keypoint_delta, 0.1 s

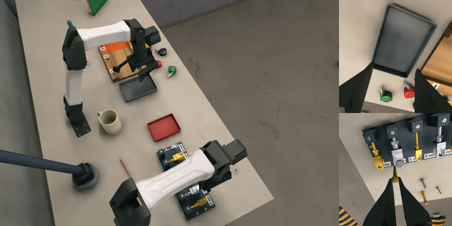R 75 822 212, 8 100 4, -41 0 91, 13. L -192 848 739, 2 100 1, -55 0 83, 75. Camera 1779, -4 85 53, 100 4 0

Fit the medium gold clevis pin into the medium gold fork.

R514503474498500504501500496 L500500500
